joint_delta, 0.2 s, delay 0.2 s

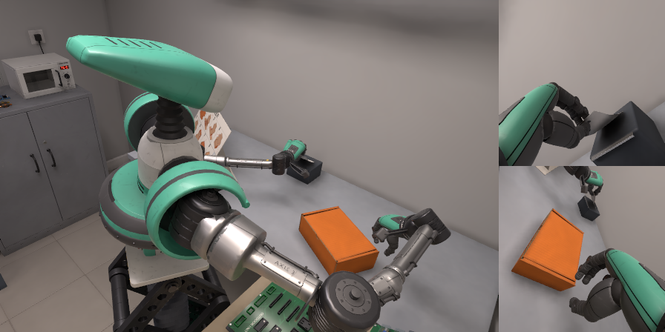R joints 71 56 -69 81 111 -63 -64, 550 -235 176, 13 6 -99, 23 97 8, 30, tips 15 25 124, 24 69 125, 6 70 125, -10 40 66, -21 39 60. L joints 27 32 -35 91 -43 -68 73, 620 340 138, 51 53 -67, -63 -30 -72, 0, tips 15 -40 123, 23 -52 125, 6 -52 124, -10 -43 56, -22 -42 51. Torso joints 321. Base. Camera -92 -680 843, 36 77 -54, 92 -39 5

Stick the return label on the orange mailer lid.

R500500500500500500500499t500500500i500501500m500500500r500500500l500500500 L529506527538547485429500t500496499i500503499m500503499r500500500l500500500 B500500500
